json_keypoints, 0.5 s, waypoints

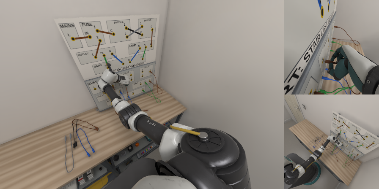R 676 -345 266, 49 -13 -86, -25 -97 1, 1, tips 17 34 107, 19 55 108, 6 45 63, -10 43 55, -22 42 51. Base. Head -39 43. Camera 57 -54 750, 57 -46 -68, -62 -78 0
{"arm": {"points": [617.2, -328.9, 370.0, 678.1, -335.0, 266.3, 672.9, -354.8, 266.5], "thumb": [16.9, 34.5, 106.7], "index": [19.0, 54.7, 108.2], "middle": [6.4, 45.3, 62.7], "ring": [-10.3, 43.1, 55.4], "little": [-22.2, 42.4, 50.6]}, "base": [0.0, 0.0, 0.000], "head": [-0.672, 0.748]}

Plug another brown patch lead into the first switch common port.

{"arm": {"points": [616.9, -328.6, 369.8, 677.8, -335.0, 266.2, 672.7, -354.3, 266.3], "thumb": [21.5, 53.5, 95.6], "index": [22.7, 37.6, 96.1], "ring": [-9.8, 43.4, 55.6], "little": [-21.7, 42.4, 50.7]}, "base": [0.1, 0.1, 0.000]}
